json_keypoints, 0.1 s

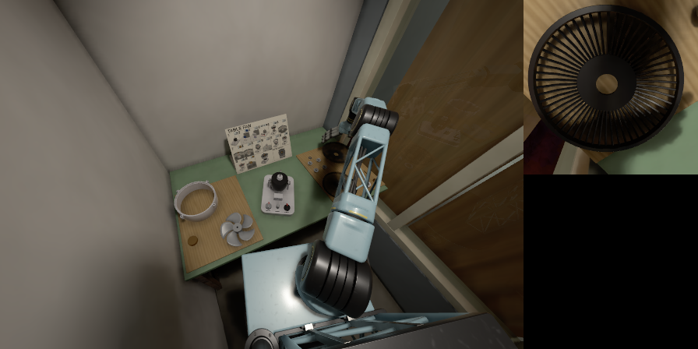R 829 -493 894, 1 2 -100, 42 91 2, 152, tips 0 -119 156, 30 118 160, 0 118 161, -30 118 160. Base. Camera 15 191 1700, 61 -10 -78, -16 -99 0
{"arm": {"points": [828.8, -494.9, 1013.8, 793.0, -570.6, 892.1, 865.9, -414.6, 895.5], "thumb": [0.0, -119.3, 156.1], "index": [30.3, 117.7, 160.4], "middle": [0.0, 118.1, 160.5], "ring": [-30.3, 117.7, 160.5]}, "base": [0.0, 0.0, 0.000]}

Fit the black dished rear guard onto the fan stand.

{"arm": {"points": [828.9, -495.1, 1012.5, 793.2, -570.8, 890.8, 866.0, -414.7, 894.3], "thumb": [0.0, -118.9, 156.2], "index": [30.3, 118.1, 160.2], "middle": [0.0, 118.3, 160.6], "ring": [-30.3, 118.1, 160.0]}, "base": [0.2, 0.0, 0.000]}
